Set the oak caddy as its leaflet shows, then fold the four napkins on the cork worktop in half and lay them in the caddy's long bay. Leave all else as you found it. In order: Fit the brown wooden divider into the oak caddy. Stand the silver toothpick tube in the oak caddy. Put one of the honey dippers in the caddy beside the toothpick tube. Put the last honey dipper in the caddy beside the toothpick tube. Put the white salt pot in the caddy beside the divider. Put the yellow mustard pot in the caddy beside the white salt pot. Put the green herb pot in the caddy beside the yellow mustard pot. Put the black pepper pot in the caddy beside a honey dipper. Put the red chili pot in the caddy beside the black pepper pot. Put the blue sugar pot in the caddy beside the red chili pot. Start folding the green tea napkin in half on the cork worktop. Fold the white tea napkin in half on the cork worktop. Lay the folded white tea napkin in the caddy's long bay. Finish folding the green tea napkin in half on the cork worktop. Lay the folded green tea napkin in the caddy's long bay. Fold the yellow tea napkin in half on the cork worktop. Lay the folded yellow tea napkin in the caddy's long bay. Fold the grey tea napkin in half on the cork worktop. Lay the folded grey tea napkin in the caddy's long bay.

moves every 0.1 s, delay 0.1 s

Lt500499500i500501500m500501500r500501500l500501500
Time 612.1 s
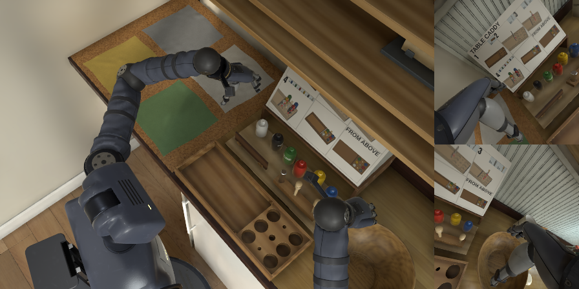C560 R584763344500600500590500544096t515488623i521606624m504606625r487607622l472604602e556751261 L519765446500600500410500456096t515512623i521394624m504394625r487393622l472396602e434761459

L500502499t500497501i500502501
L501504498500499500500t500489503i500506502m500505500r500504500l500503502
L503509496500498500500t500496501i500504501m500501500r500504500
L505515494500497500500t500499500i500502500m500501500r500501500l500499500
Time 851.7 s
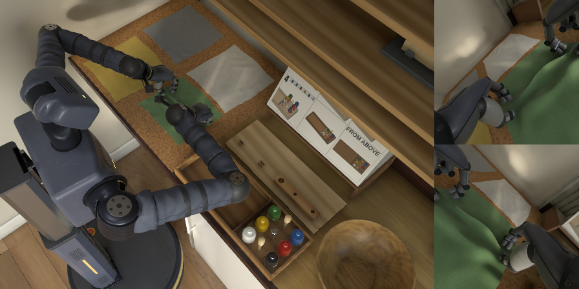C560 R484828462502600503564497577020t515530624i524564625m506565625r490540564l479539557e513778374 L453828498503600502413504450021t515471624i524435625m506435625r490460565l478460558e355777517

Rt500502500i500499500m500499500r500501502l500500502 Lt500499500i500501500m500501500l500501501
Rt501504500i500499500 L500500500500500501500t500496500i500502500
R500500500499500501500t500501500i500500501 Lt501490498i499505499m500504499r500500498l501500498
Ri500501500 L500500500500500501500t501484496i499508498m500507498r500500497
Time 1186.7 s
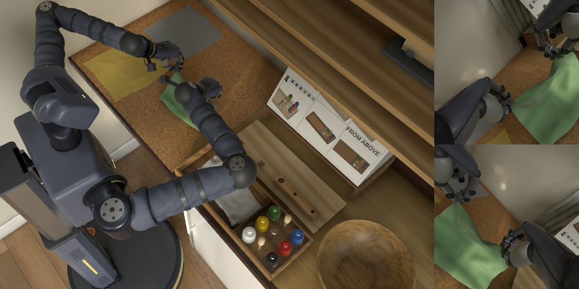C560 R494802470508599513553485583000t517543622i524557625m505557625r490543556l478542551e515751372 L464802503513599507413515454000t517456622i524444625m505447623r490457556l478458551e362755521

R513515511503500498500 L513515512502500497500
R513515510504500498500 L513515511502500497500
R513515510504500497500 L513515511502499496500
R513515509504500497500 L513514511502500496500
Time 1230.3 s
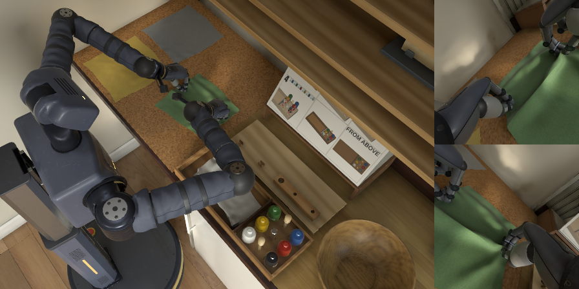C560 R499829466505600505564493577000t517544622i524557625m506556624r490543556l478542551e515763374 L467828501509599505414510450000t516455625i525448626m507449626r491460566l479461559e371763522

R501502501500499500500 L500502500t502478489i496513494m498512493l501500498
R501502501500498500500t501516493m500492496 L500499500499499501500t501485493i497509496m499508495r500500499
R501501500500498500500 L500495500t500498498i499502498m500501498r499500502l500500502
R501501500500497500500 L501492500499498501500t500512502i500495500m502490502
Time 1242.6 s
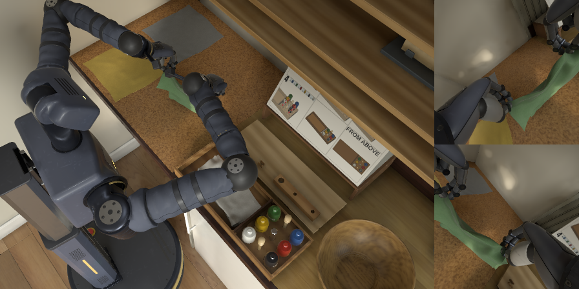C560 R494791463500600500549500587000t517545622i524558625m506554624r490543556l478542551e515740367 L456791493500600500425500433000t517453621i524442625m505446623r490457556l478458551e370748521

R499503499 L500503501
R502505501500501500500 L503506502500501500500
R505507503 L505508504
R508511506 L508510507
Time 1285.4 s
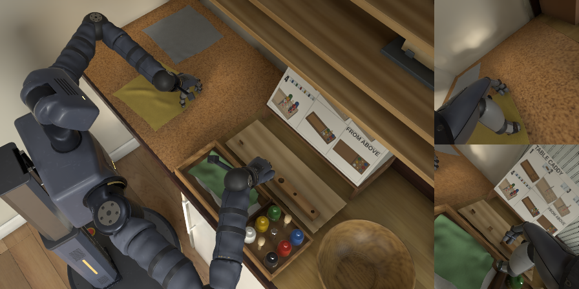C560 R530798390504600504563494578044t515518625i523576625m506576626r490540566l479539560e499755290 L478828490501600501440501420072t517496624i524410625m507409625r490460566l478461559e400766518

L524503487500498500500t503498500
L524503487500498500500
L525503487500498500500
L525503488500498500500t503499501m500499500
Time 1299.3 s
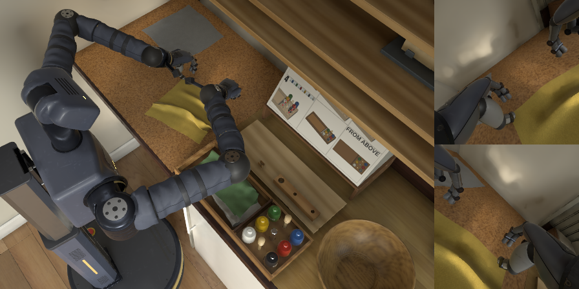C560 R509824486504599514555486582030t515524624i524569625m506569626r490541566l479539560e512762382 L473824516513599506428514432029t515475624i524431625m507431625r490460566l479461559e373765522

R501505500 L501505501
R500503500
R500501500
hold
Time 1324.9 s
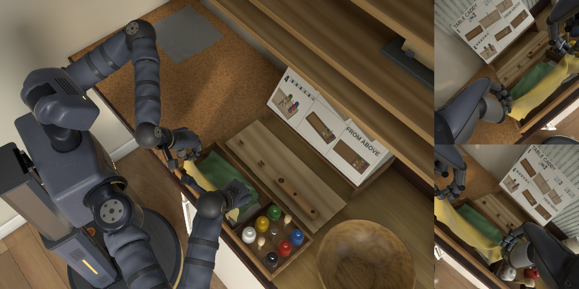C560 R511793369499600502565499576000t517543622i524557625m506557624r490543556l478542551e478761273 L480793406502600498415500448000t517456621i524441625m506444624r490457556l478458551e445729472

R510514508 L509514508501500498500e503513505
R510514509501500498500 L510514509501500498500e505522507
R510515509502500498500 L511515509501500498500e504520507
R510515509502500498500 L511515509501500498500e504521506
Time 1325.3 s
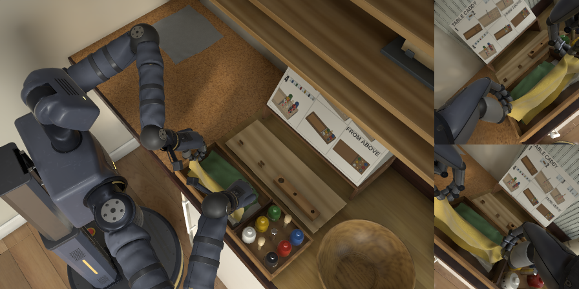C560 R515798372501600504565496576000t517543622i524557625m506557624r490543556l478542551e479761274 L484799409504600499415503448000t517456621i524441625m506444624r490457556l478458551e446734474

R510514508502500498500 L510515509501500498500e503524509
R510514509502500498500 L509514509502500497500e503525508
R510515509502500498500 L510515509502500497500e502519506
R510514509503500498500 L510515509502500497500
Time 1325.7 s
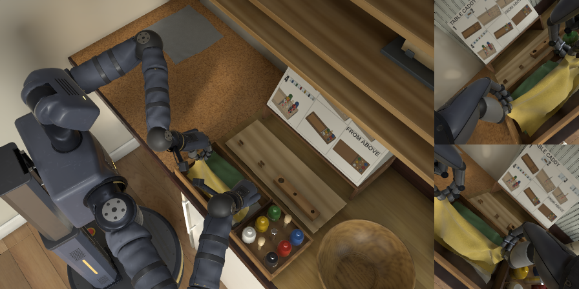C560 R520806377503600507565492576000t517543622i524557625m506557624r490543556l478542551e483761276 L489806413508600502415508448000t517456621i524441625m506444624r490457556l478458551e448745478

R510514508503500498500 L510515509
R510514508502500498500 L509514508501500497500
R510513508502500498500 L509513508502500497500e500513504
R509512508503500497500 L509513508502500497500
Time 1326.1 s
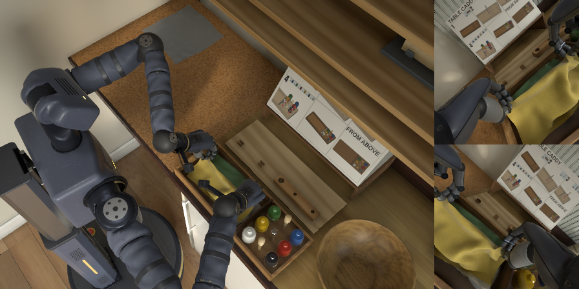C560 R524811380506599510565489575000t517543622i524557625m506557624r490543556l478542551e486761278 L493811417511599504415512449000t517456621i524441625m506444624r490457556l478458551e448748479

R508512507503501497500 L508512508502500497500
R508511506503500497500 L507511507502500496500
R507511506503500497500 L507510506501500496500
R507510506503500498500 L507510506501500497500
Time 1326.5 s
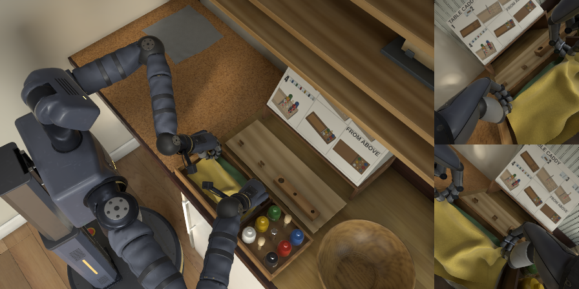C560 R528816383510598515564483575000t517543622i524558625m506557624r490543556l478542551e488762280 L497816420516598507416517449000t517456621i524441625m506444624r490457556l478458551e448752480

R507508506502500498500 L506509505502500497500
R505507504502500498500 L505507504
R504506503 L504505504501500498500
R503504502501500499500 L503504503
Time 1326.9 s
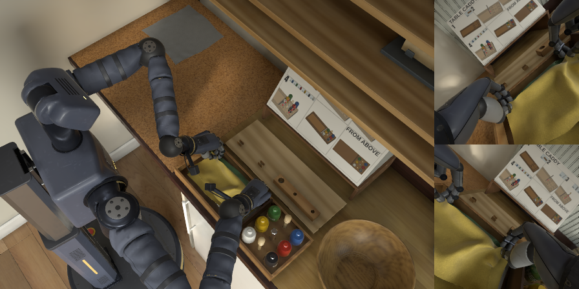C560 R531820385512598518564478574000t517543622i524558625m506557624r490543556l478542551e490763282 L500820422519598509416521449000t517456621i524441625m506444624r490457556l478458551e448754480

R501502502501500499500 L502502502
hold
L500500500
hold
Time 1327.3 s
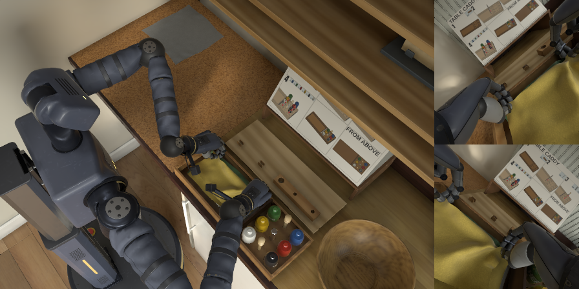C560 R532821386513597519564477574000t517543622i524558625m506557624r490543556l478542551e491763282 L500821423520598509417522449000t517456621i524441625m506444624r490457556l478458551e448755480

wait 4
Rt501515494
R500499500t501514494 Lt501487495i498510497m500508497
Rt501513495i498490497m500493497r500500501 L499499500t501488495m500507497
R500499500t500506498i499493498m500496498r500499503l500499501 Lt500495498i499507498m500504498r500501502l501501502
R500499500t499496501i500500499m500501500r500498508l501498506 L500499500t499505501i500501499m500498500r500502507l500501503
Rt498491502i500503500m500503501r500498505 L500499500t498510503i500498500m500495501r500502506l501502507
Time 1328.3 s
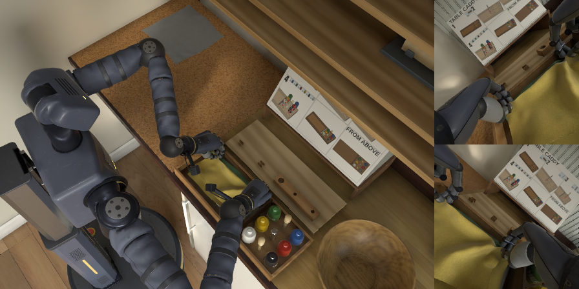C560 R532820386513597519564477574000t517542622i524557625m506557624r490542558l478541552e491763282 L500821423520598509417522450000t517456622i524442625m506444624r490458557l479459552e448755480

R500499500t498490502 Lt498511503l500501504
Rt499493502r500500502l500500502 L500499500r500500502
Rt500495501i500503500m500503500r500501503l500500502 Lt500505500i500497500m500497500r500500502l500500502
Rt500498500r500500502 Lm500498500l500501502
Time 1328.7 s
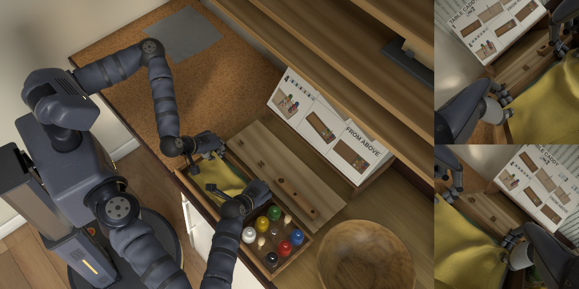C560 R532820386513597519564477574012t515533624i523560625m506560625r490540563l479540557e491763282 L500820423520598509417522450013t514467625i524440625m506440625r490459563l478460557e448755480

R499499500r500500502 L499499500t501501500r500500502l500500502
Rl500499501 Ll500500501
R500499500t500498500i500502500m500502500 Lt500501500i500499500m500498500r500500502
R500498500 L500498501r500501501
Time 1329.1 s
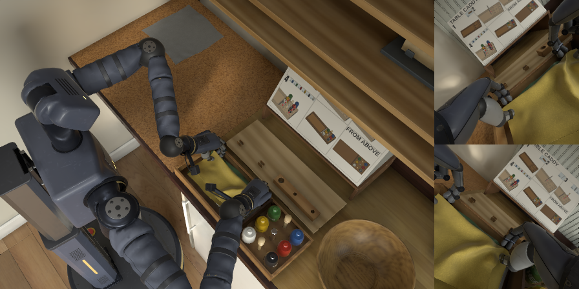C560 R531820386513597519564477574016t515532624i523562625m506562625r490541565l478539559e491763282 L500820423520598509417522450016t515469624i524437625m506438625r490459565l478461559e448755480

R501496500t500498500i500502500m500502500 L501496501t500502500i500498500m500498500
R501494501499500501500 L501494501500500501500
R501492502498500501500t500499500i500501500 L501492502m500499500
R501490503498500501500 L501491502499500502500t500501500
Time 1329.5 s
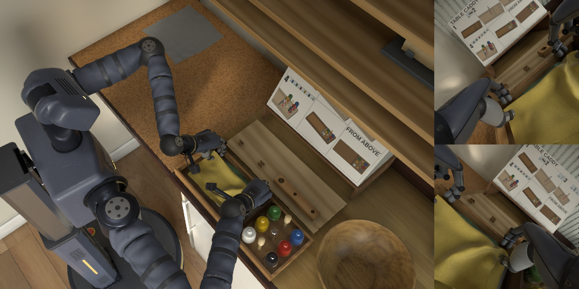C560 R532818386512598518564478574020t515529624i524564625m506565625r490541566l478539559e491763282 L500818423520598509416521450020t515471624i524436625m506436625r490460566l478461559e447753481

R501489502499500501500t500499500i500501500m500501500 L501490502498500502500t500501500i500499500m500499500e497491503
R500487502499500502500 L499488502499500502500
R498486501498500502500t500499500 L497487501499500502500t500501500m500499500
R497484500498500502500 L495487501499500502500
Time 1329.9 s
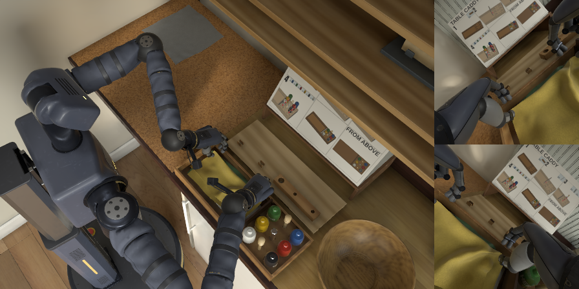C560 R532813387510598516564481574022t515529624i524565625m506565625r490541566l478539559e492762283 L500813424517598507416518449022t515471624i524435625m506435625r490460566l478461559e446750482

R496485500498500502500t500499500i500501500m500501500 L495487501499500502500t500501500i500499500m500499500
R496486500498500501500 L495489501499500502500
R497489500 L496491500
R498492501499500501500 L497494500499500501500
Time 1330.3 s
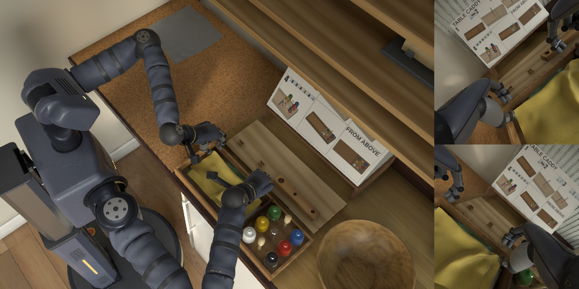C560 R530807387508599513565485575024t515528624i524566625m506566625r490541566l478539559e493761283 L498808424514599506415515449023t515472624i524434625m506434625r490460566l478461559e445748484

R499495500 L498496500
hold
hold
hold
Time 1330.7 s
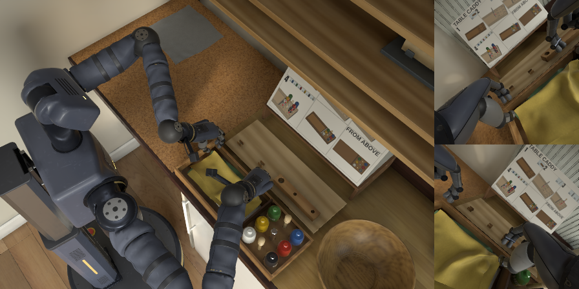C560 R530805387507599512565486575024t515528624i524566625m506566625r490541566l478539559e493761284 L497807424513599505415514449024t515472624i524434625m506434625r490460566l478461559e444747484

R500499500 L499501498500498500500
R500497501 L498502496500496500500t500501500i500499500m500499500
R500495501500499500500 L496504491500493501500
R501493501 L494506487500490501500t500502500i500498500m500498500
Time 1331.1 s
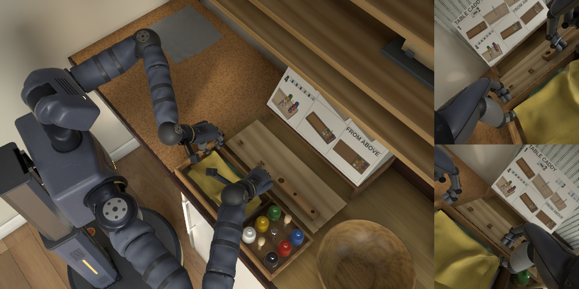C560 R530804387507599512565486575024t515528624i524566625m506566625r490541566l478539559e493761284 L497808423513599505418514445024t515473624i524433625m506433625r490460566l478461559e445748483

R501490500499499500500e502495501 L492507484501487500500t500502500e515515475
R500489500499498501500 L491508483501486500500t500503500i500498500m500498500e515521475
R500488501 L491509482500485501500e514522473
R501489501499499501500 L491509482500485501500t500502500i500498500m500498500e512517472
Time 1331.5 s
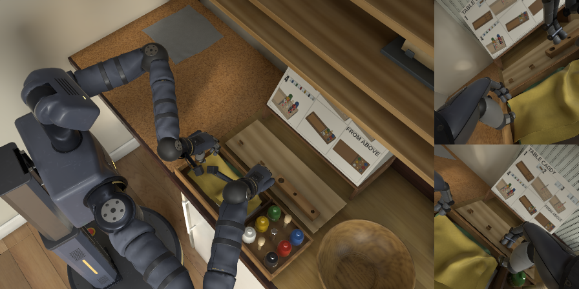C560 R530800387506599512563487577024t515528624i524566625m506566625r490541566l478539559e493759284 L493811416511599508429514431029t515475624i524431625m506431625r490460566l478461559e451753473

R501489501499499500500e503497503 L491509482500485501500e510511470
R500490501499498500500 L491509482500485501500t500501500i500498500m500498500e509503471
R500490501 L493509485500487501500e507495473
R500493500499499501500 L494511488501490501500e505496477
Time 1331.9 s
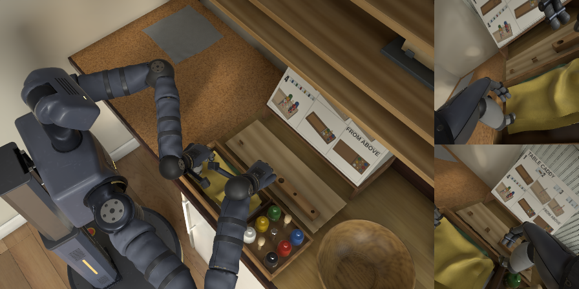C560 R531795387505599510562488578024t515528624i524566625m506566625r490541566l478539559e495758285 L489815408507599510448513415033t514477624i524429625m506429625r490460566l478461559e457758458

R501495501 L496511492500494500500e503501486
R501497501 L498511496500497500500
L499511499
L499510500
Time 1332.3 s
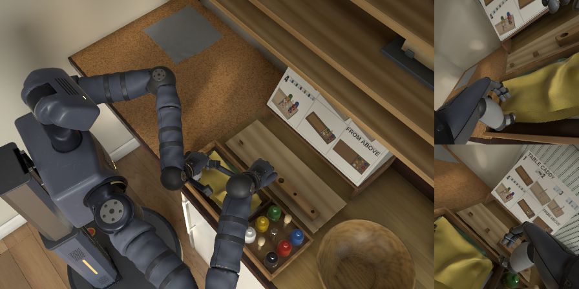C560 R531794387505599510561490578024t515528624i524566625m506566625r490541566l478539559e495758286 L488820405506599511453513412033t514477624i524429625m506429625r490460566l478461559e457758454

L499509500e500509501
Re501502500 L500507500e500510501
L500505501
L500504500
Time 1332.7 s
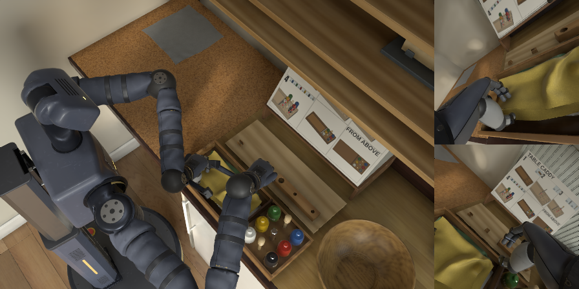C560 R531794387505599510561490578024t515528624i524566625m506566625r490541566l478539559e495758286 L488823406506599511453513412033t514477624i524429625m506429625r490460566l478461559e457762454

L500504500
L500503500
L500502500
L500502500t501501500
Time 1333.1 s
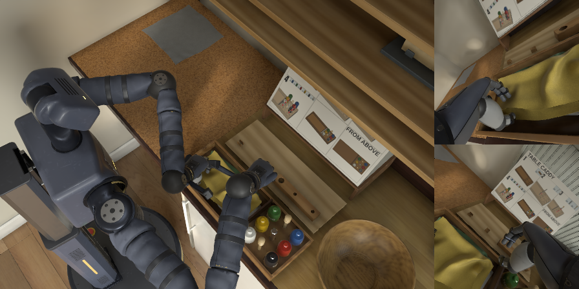C560 R531794387505599510561490578024t515528624i524566625m506566625r490541566l478539559e495758286 L488825405506599511453513412033t514477624i524429625m506429625r490460566l478461559e457763454

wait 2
Lt501502500
hold
L499502500501499499500
L499502500502499499500t501499500m500501500
L499503499t501492499i500504500m500504499r500500498l501500498
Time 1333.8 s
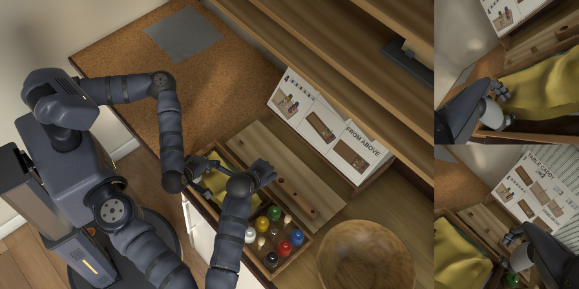C560 R531794387505599510561489578024t515528624i524566625m506566625r490541566l478539559e495758286 L488825405507599512454514412033t515476624i524429625m506429625r490460566l478461559e458763453

Lt502484497i499508499m500508498r500500497
L500502500501500500500t502478494i499511498m500510497l501500497
L500501499t502482494i499510497m500510497r500500497
L499500499501500499500t501492498i500506499m500506499r500500497l500500498
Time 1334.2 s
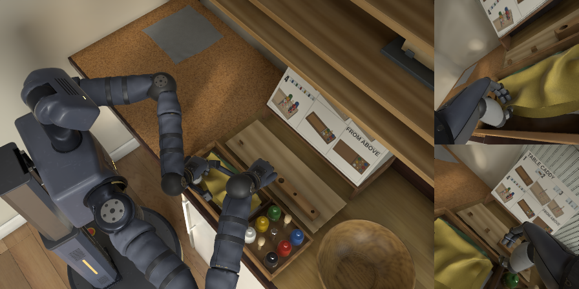C560 R531794387505599510561490578024t515528624i524566625m506566625r490541566l478539559e495758286 L488825405507599513454515412006t516459620i523438624m506437623r490460563l479461557e458764453

Lt500500501i500502500m500503500r500500497l500500498e501495496
Re499499499 Lt499502502m500501501r500500497l500499498
Lt499503502i500501501r500500497l500499498
Lt499504502i500500501l500499498
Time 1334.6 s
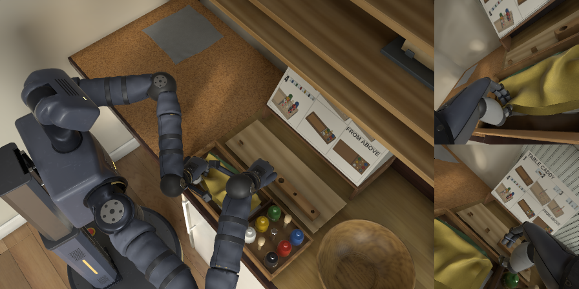C560 R531794387505599510561489578024t515528624i524566625m506566625r490541566l478539559e495759286 L488825405508599514454516413004t516459621i523440624m506440623r491460560l479460554e458762451

Lm500500501l500500499
Lt500505501i500498500m500499501r500500502l500500502
Lt499508502i501497501m500497502r499499505l500501506
Lt499508502m500497501r500500505
Lt499508502l500500503
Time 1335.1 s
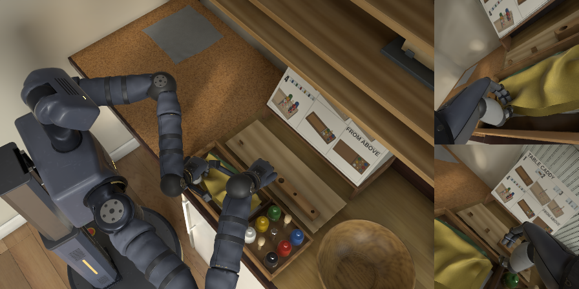C560 R531794387505599510561489578024t515528624i524566625m506566625r490541566l478539559e495758286 L488825405508599514454516412009t515463622i523438625m506439624r490460560l478460555e458762451

Lt500508502r500500502l500500502
Lt500509502r500500502
Lt500509502
Lt500510502r500500502
hold
Lt500510502
hold
Lt499510502
L500501499500501501500
